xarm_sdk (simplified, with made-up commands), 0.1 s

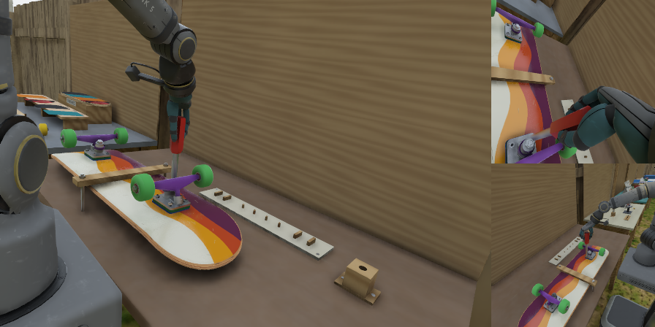R 408 155 235, -1 -1 -100, 77 63 -2, 23, tips 12 21 104, 17 55 106, 3 57 105. Base. Camera 33 -398 377, 72 64 -28, 68 -72 14
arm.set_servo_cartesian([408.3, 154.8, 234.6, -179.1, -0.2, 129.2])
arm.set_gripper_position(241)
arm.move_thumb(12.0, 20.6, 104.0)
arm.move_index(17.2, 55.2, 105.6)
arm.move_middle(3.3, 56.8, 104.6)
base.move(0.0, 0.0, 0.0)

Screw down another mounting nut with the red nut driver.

arm.set_servo_cartesian([409.5, 154.2, 235.4, -180.1, -0.1, 103.7])
arm.set_gripper_position(85)
arm.move_thumb(14.4, 36.1, 99.7)
arm.move_index(17.0, 43.9, 101.4)
arm.move_middle(3.4, 53.0, 103.5)
base.move(0.0, 0.2, 0.0)
